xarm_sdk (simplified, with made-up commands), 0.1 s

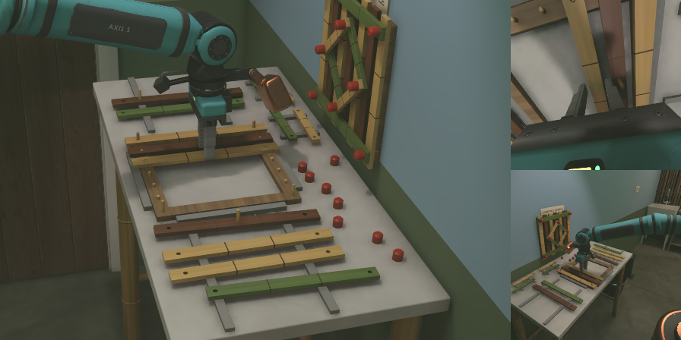R 842 -53 35, 0 0 -100, 33 94 0, 33. Camera 56 -1249 853, 52 68 -52, 81 -58 4
arm.set_servo_cartesian([842.3, -52.9, 35.2, -180.0, 0.0, 160.6])
arm.set_gripper_position(254)

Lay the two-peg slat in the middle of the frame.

arm.set_servo_cartesian([846.7, -39.6, 72.8, -179.9, 0.1, 160.6])
